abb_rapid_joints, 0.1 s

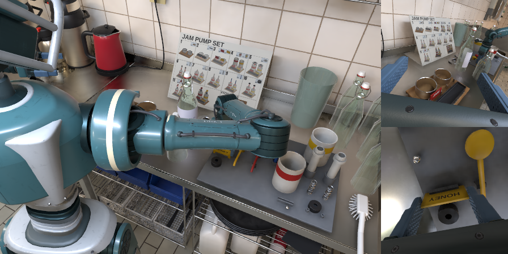R joints 95 91 -120 109 -99 67 43, 325 -463 45, -1 0 -100, -38 -92 0, 69. L joints 67 66 -76 98 -12 45 -94, 498 167 274, 24 -97 -10, -97 -24 -1, 110. Torso joints 509. Base. Camera -400 -401 819, 73 6 -68, 7 -100 0
T_ROB_R: MoveAbsJ [95.3,91.0,-120.1,109.4,-98.7,67.1,42.8], vmax, fine, tool0;
T_ROB_R: g_MoveTo 68.8;
T_ROB_L: MoveAbsJ [66.7,66.1,-76.2,97.6,-11.9,45.1,-94.1], vmax, fine, tool0;
T_ROB_L: g_MoveTo 110.0;
Set_torso [508.7];
Set_base [0.0,0.0,0.0];

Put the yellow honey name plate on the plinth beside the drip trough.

T_ROB_R: MoveAbsJ [95.9,91.6,-119.2,110.0,-98.4,68.6,42.7], vmax, fine, tool0;
T_ROB_R: g_MoveTo 58.8;
